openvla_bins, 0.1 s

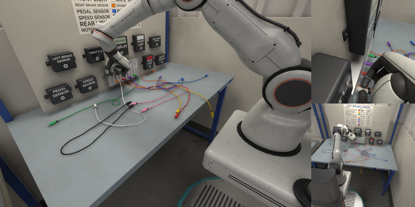R -256 -165 912, -43 68 59, 68 -19 71, 0, tips 24 53 154, 26 79 157, 9 64 89, -14 61 80, -32 60 72. Base. Camera 422, -2 -86 -52

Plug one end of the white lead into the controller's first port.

129 128 128 128 127 127 0 128 128 128 128 128 128 128 128 128 128 128 128 128 128 128 128 128 128
